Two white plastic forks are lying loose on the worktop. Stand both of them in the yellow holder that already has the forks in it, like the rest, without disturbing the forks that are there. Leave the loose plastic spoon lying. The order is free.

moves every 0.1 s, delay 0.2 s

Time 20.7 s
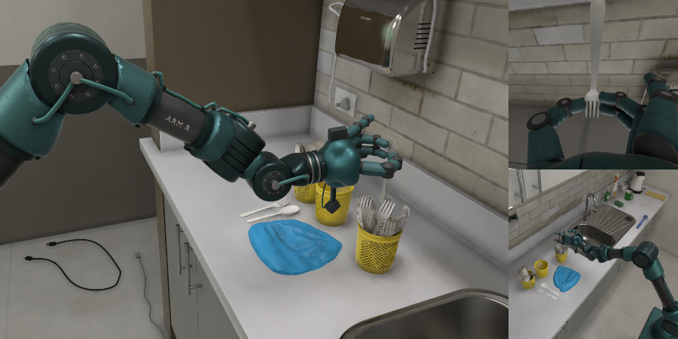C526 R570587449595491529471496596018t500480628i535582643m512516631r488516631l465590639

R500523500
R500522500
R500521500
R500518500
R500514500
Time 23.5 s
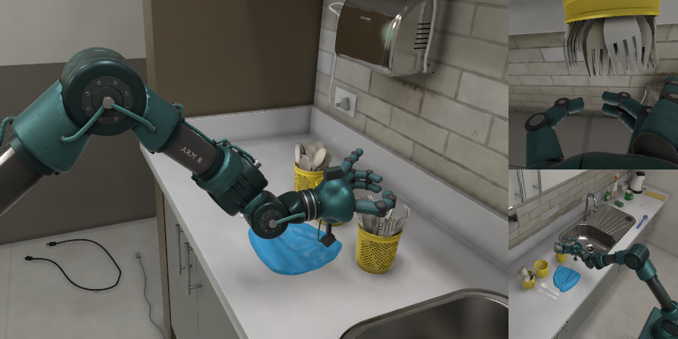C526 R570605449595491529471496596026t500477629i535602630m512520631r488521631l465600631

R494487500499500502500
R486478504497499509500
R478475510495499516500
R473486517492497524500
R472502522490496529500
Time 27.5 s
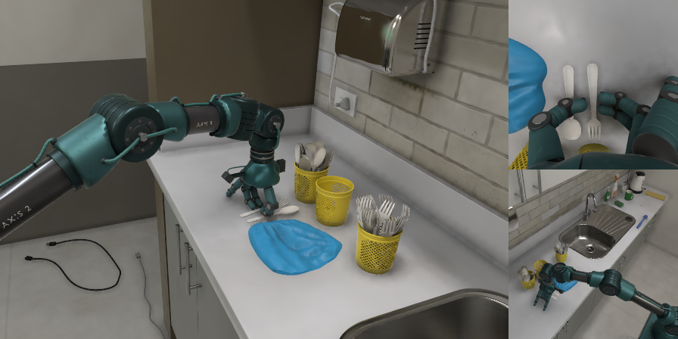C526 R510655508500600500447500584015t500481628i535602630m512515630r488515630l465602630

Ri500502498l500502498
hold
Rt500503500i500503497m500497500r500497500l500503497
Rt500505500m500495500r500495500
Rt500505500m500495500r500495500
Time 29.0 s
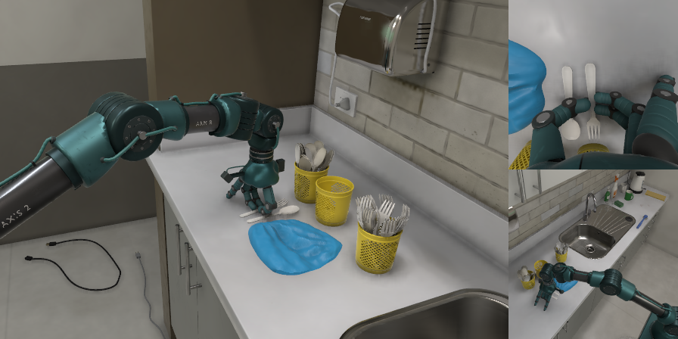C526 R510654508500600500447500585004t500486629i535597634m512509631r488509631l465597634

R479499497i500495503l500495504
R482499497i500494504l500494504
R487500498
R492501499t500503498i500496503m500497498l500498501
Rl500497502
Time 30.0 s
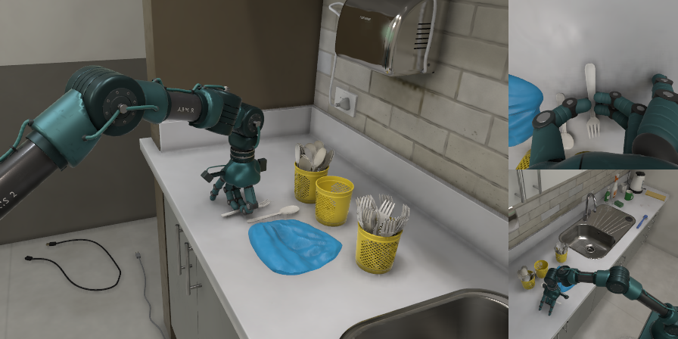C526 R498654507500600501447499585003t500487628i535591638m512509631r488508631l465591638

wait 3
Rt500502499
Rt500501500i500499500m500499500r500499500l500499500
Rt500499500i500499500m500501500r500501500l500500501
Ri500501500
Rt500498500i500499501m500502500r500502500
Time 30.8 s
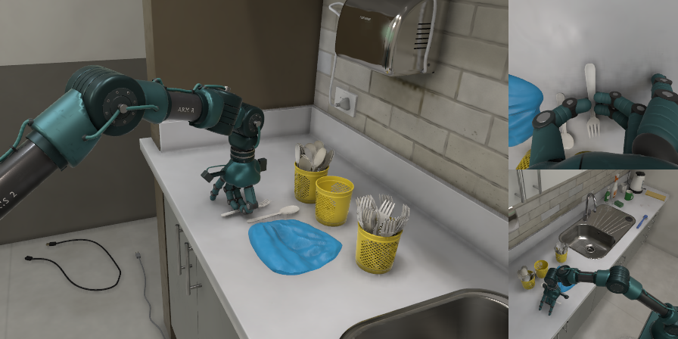C526 R498653507500600501447499585003t500487628i535590639m512509631r488509631l465590639

Ri500500501r500502500l500501499
Rt500497500i500500499m500503500r500503500
Rt500494500i500501499m500507500r500507500l500505496
Rt500490500i500502498m500510500r500510500l500507494
Rt500491501i500506495m500509500r500509500l500509493
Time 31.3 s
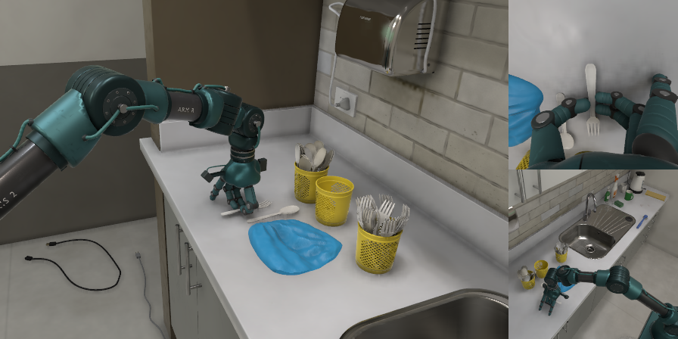C526 R498653506500600501447499585007t500486628i535591638m512511631r488511631l465591638

Rt500494500i500512490
Ri500509493l500505496
hold
hold
Rl500501499
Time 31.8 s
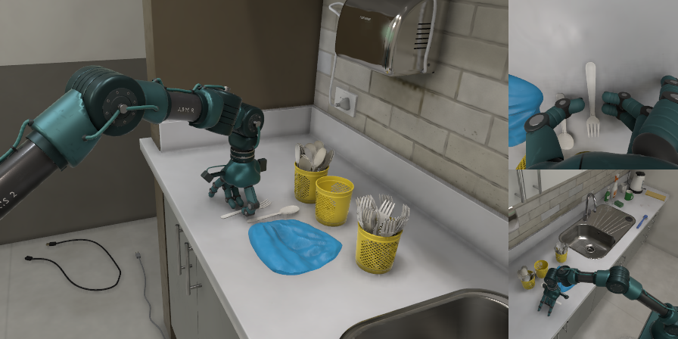C526 R498654507500600501447499585025t500477628i535601630m512521631r488521631l465601631

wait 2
R504501502
R509501505500499499500
R515501509501499498500
R518500512502499498500
R520502512502499498500
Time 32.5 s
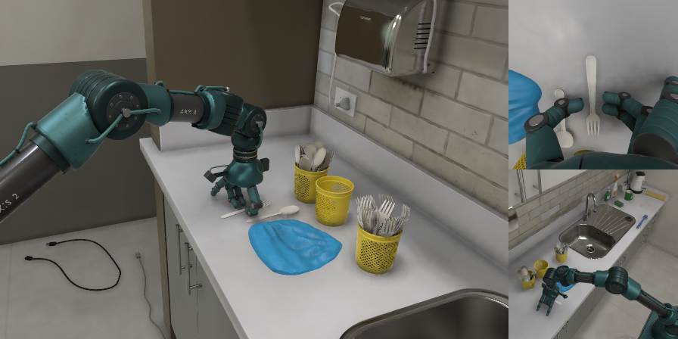C526 R501654508501600501446500584027t500476628i535602629m512521631r488521631l465602629

R520502512
R516502509501500499500
R510502505501500499500
R505501503
hold
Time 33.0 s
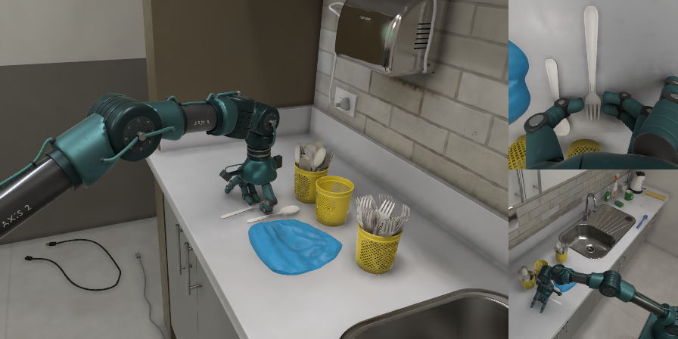C526 R510655514503600503445499584027t500476628i535602629m512521631r488521631l465602629

hold
hold
Rt500504501m500497500r500496500
Rt500505501m500495500r500494500
Rt500505500m500495500
Rt500504500m500495500r500495500
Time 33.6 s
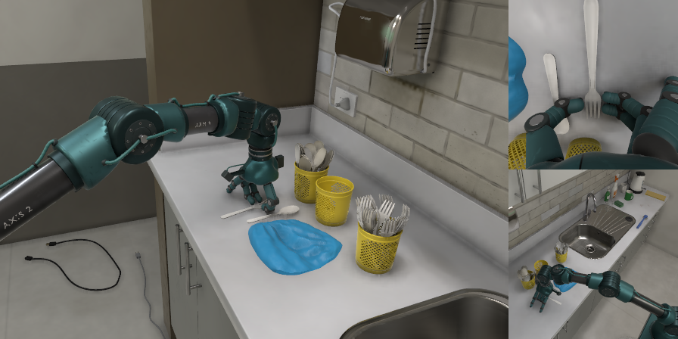C526 R511655514503600504445499584025t500477628i535602629m512520631r488520631l465602629

Rt500499499m500500499r500499499
Rt500501498i500499501m500499499r500498498l500499501
Rt500503497i500494505m500497498r500497497l500494505
Rt500505497r500496498
R500499500i500494505l500494505
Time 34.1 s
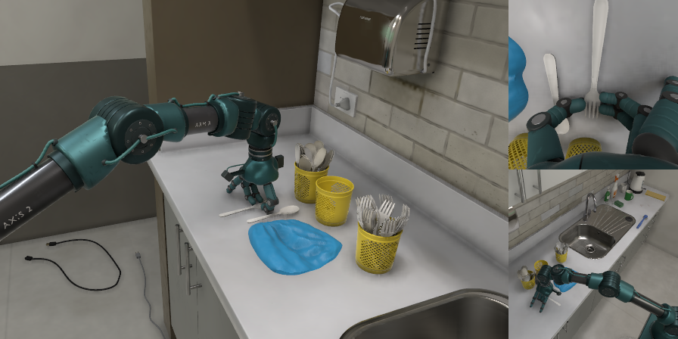C526 R511655514504600504445499584019t500479628i535602630m512516630r488516630l465602630

R500496500i500494505m500496499r500495499l500494505
R500491499i500494505l500493505
R499486499t500506498i500494505l500493505
R498482498i500493505m500496498l500493504
R496479497i500495503l500493504
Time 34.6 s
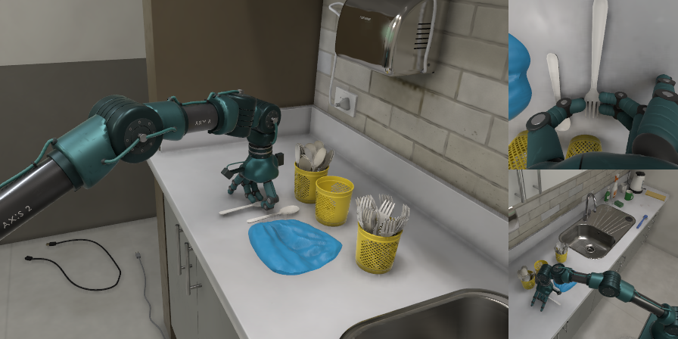C526 R511652514503600504445499584018t500479628i535594636m512516631r488516631l465592637

R496482496l500493504
Rl500493504
hold
hold
hold
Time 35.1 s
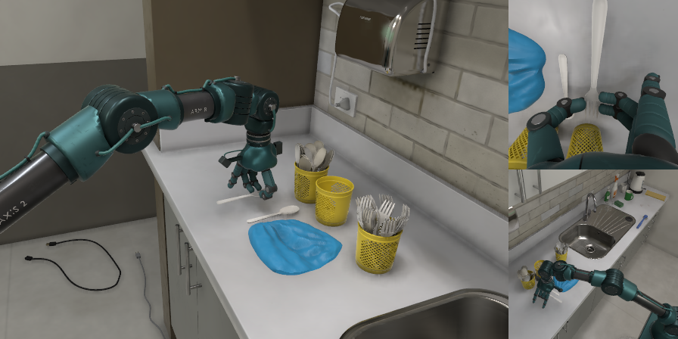C526 R509645513504600504445499584018t500480629i535584643m512516631r488516631l465583643

R502495499500501498500
R503488498499502496500t500505497r500496498l500498500
R505478494498503493500
R508470490498505490500t500504497m500497498l500498501
R510465486497506487500r500497499
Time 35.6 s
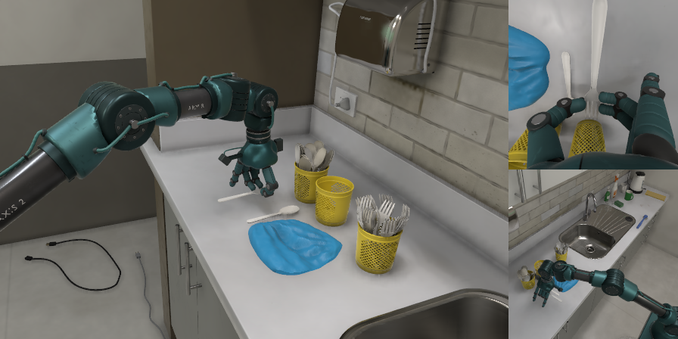C526 R510642512507600503447501585018t500480629i535584643m512516631r488516631l465579645

R511464483497506486500
R511465481497507485500t500504498i500506496m500497499l500501500
R513466478497507484500l500501499
R513470479496507484500l500502499
R515470478497507484500
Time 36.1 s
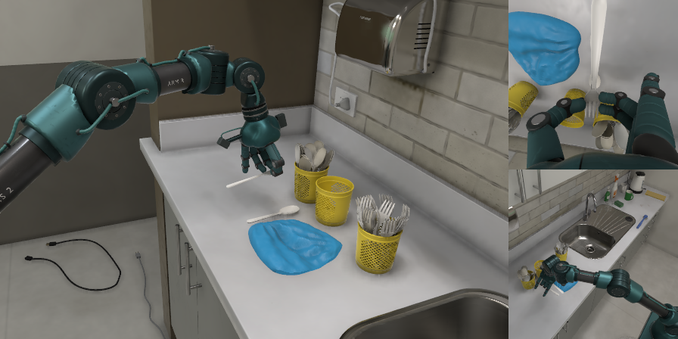C526 R517624504530595498459515590018t500479629i535584643m512516630r488516631l465579645

R515473479498507484500i500506496l500502499
R516472478498507483500
R518475480498506483500
R520476481499506483500
R522477481500506483500
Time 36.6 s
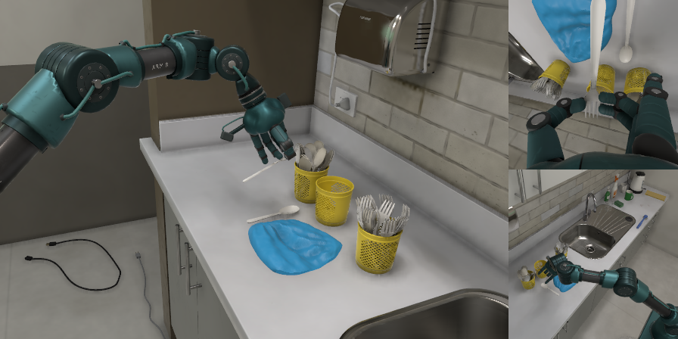C526 R526608492555583489476528593018t500479629i535587641m512515630r488516631l465581644

R523478482500506483500
R525478483500505483500
R526480484501505483500
R529481485501504483500
R530483486501504483500
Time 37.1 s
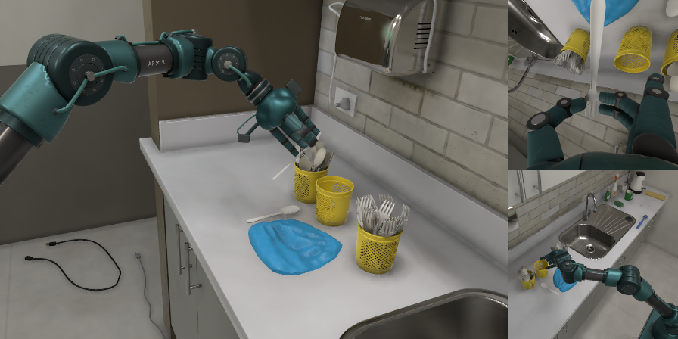C526 R538596483576563483495532595018t500479629i535588641m512515630r488516631l465581644

R533484485501504483500
R534485486501503483500
R536486486502503484500
R538487486502502484500
R541488485502502484500
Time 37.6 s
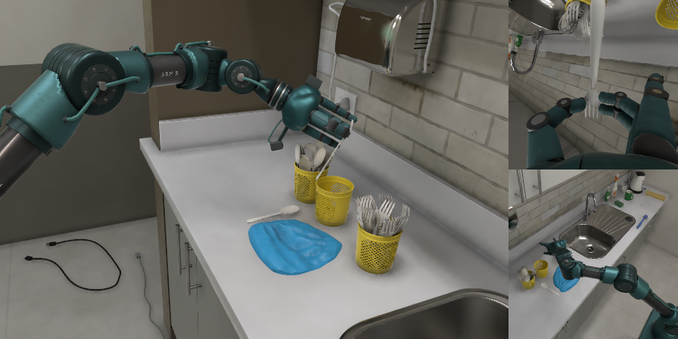C526 R555587475590539479510528595018t500479629i535588641m512515630r488516631l465581644

R542489483501502485500
R541492483501501487500
R541494482501500488500
R535496483501500491500
R527498485501500494500
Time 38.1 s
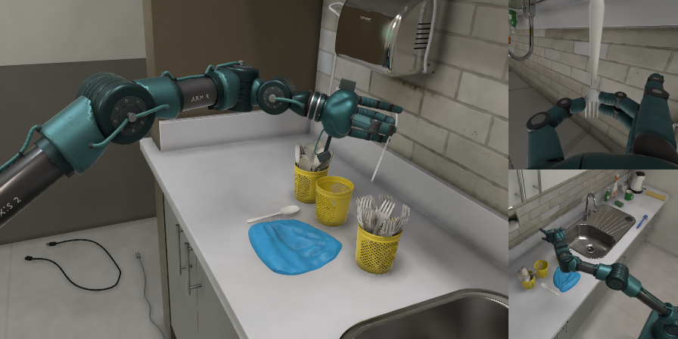C526 R577581467596516476520521596018t500479629i535588641m512515630r488516631l465581644

R519499490
R512500493
R505500498500500499500
hold
hold
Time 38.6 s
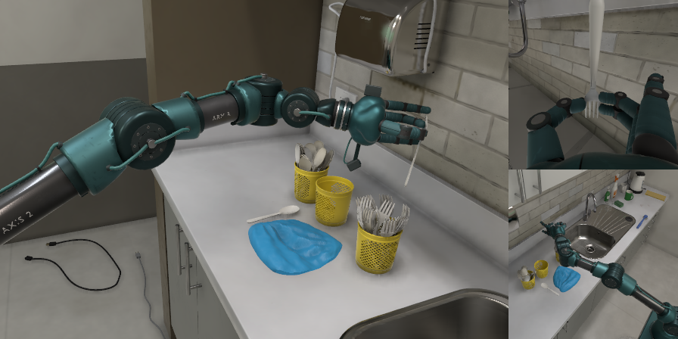C526 R588579461597509476522518596018t500479629i535588641m512515630r488516631l465581644

hold
R499503499500499500500
R498506498
R495510496501498500500
R494516495501497501500
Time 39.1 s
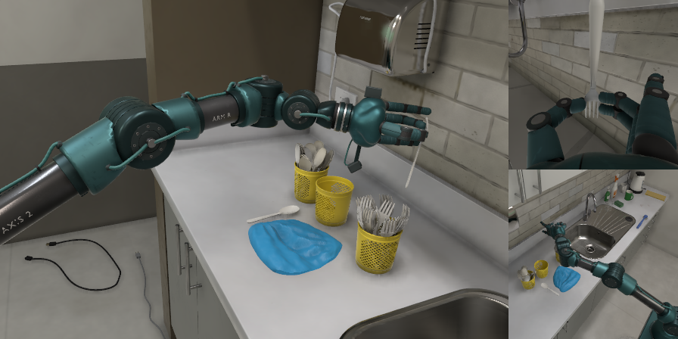C526 R588580460597508477521518596018t500479629i535588641m512515630r488516631l465581644

R494518495
R495521498500498500500
R496521501500499500500
R497521502
R498522504
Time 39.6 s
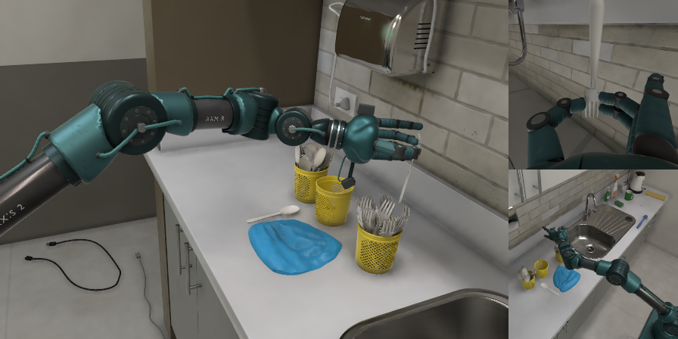C526 R585589459598509480518518597018t500479629i535588641m512515630r488516631l465581644

R498522503
R498522502
R499521502
R499518503
R499516503
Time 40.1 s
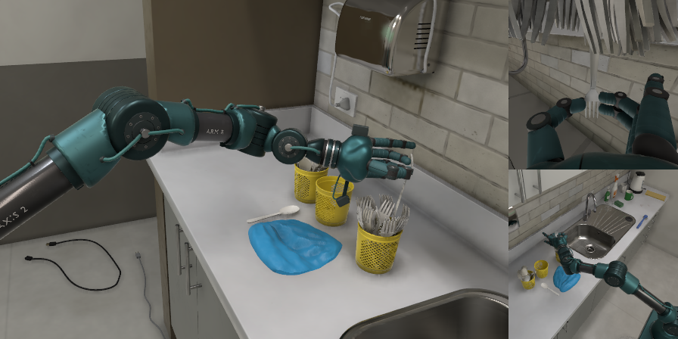C526 R584601460598509480518517597018t500479629i535588641m512515630r488516631l465581644

R499513502
R499510501
R499507501
R499504500
hold
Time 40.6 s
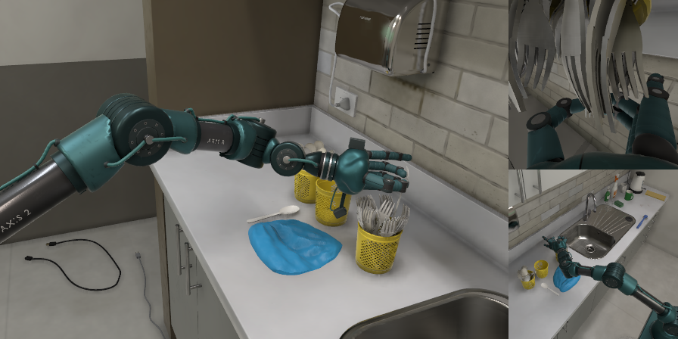C526 R584608461598509480518518597018t500479629i535588641m512515630r488516631l465581644

R500500500
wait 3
Rt500502499i500502499m500498499r500499500
Rt500501500i500501500m500499500r500499500
Rt500499500m500501500r500501500
hold
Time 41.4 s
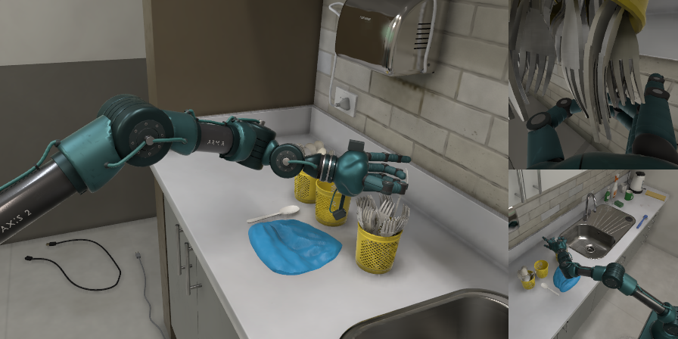C526 R584608461598509480518518597018t500479629i535588641m512515630r488516631l465581644

Rt500498500m500502500r500502500
Rt500497500i500503498m500504500r500504500l500504498
Ri500507495m500504500r500504500l500510495
Rt500499500i500509493l500513492
Ri500507495l500512492
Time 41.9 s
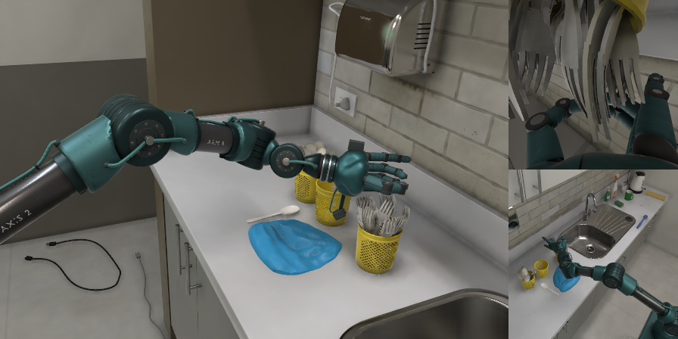C526 R584608461598509480518518597023t500478629i535588641m512518631r488518631l465583643

Ri500511491m500501500l500510492
Rl500510492
Ri500507494l500508494
Ri500507494l500506494
Ri500504496l500503497
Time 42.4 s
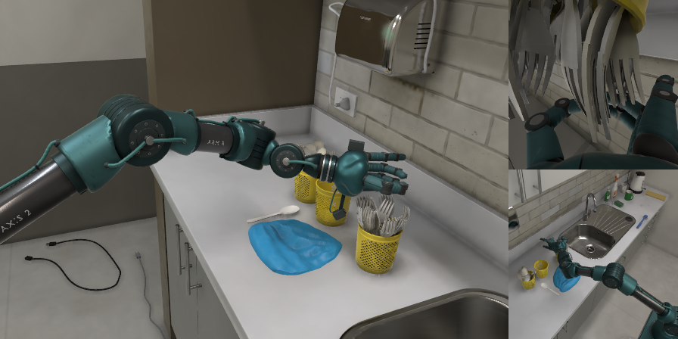C526 R584608461598509480518518597026t500477629i535597634m512520631r488520631l465598633

Ri500504496
R500499500t500499500i500502498m500502500r500502500
R498494501t500495500m500505500r500505500
R495487501501499501500t500492500m500508500r500508499
R490477502503498504500t500489501m500510501r500510500
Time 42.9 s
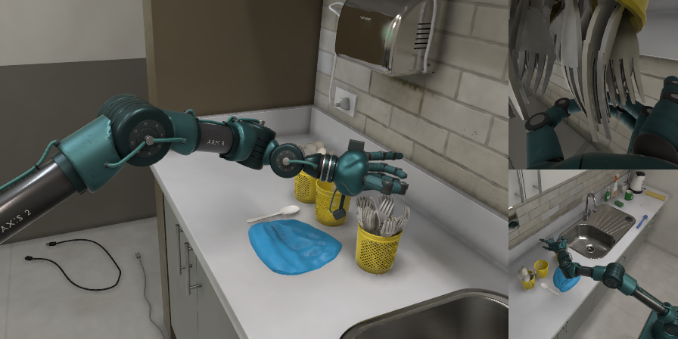C526 R583608461598509480518518597027t500477629i535602629m512521631r488521631l465602629

R485470502505497507500t500488505m500512505r500512505
R480468504507496509500t500487509m500512509r500512509
R479471504509494511500t500488510m500506508r500506508
R479474504510494513500t500492508m500506507r500506507
R480477502510494514500
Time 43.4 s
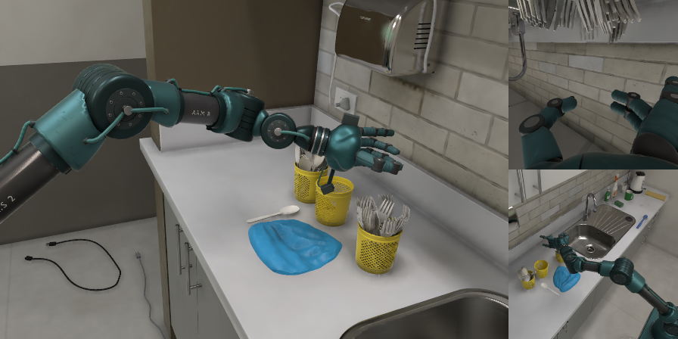C526 R576595463597520487511511599056t500463634i535603629m512537637r488537637l465602629

R481480503510493513500
R482482502511493513500
R482484502511493513500
R481484503511492513500
R482486502511492513500t500501499
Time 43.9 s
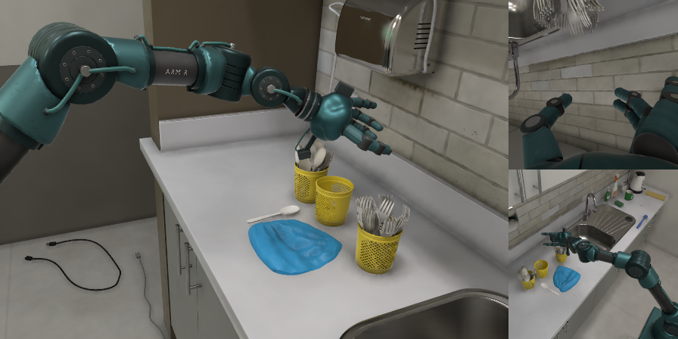C526 R566585465590543504499494600067t500456641i535603629m512541642r488541642l465602629

R483487502511493513500
R484488502510493512500
R485489502510493511500
R487491501509494509500
R490494501507495508500
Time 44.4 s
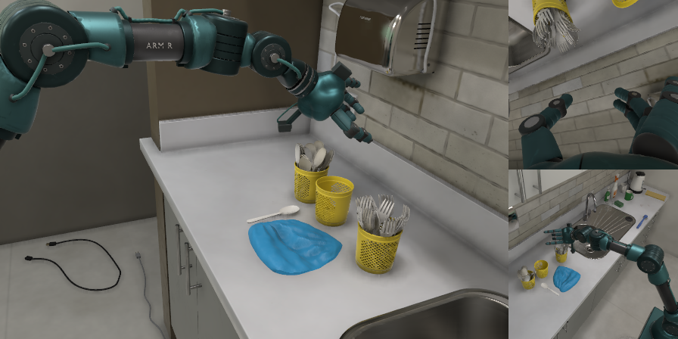C526 R556578466577559524490474596066t500457641i535603629m512541642r488541642l465602629

R494496501505497505500
R497497500503498503500
hold
hold
hold
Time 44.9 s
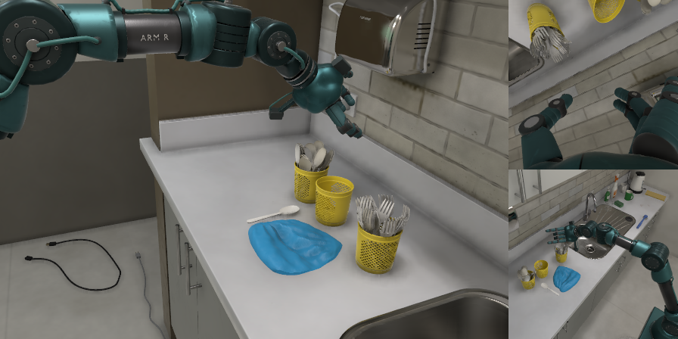C526 R552575467569563534487464592066t500457641i535603629m512541642r488541642l465602629

hold
hold
hold
hold
hold
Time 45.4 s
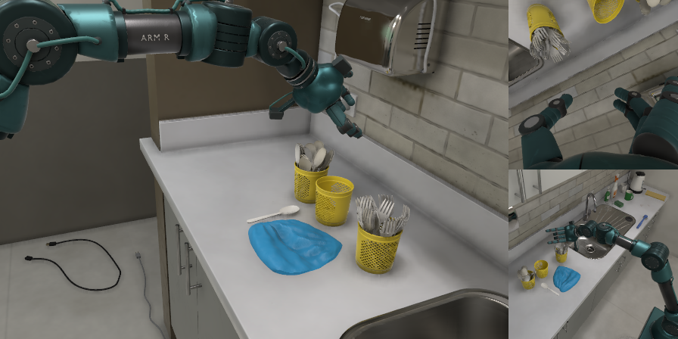C526 R552575467569563535487464592066t500457641i535603629m512541642r488541642l465602629

hold
hold
hold
hold
hold
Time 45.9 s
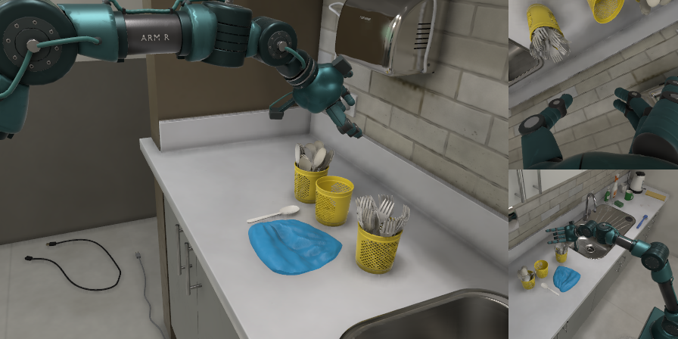C526 R552575467569563535487464592066t500457641i535603629m512541642r488541642l465602629

done
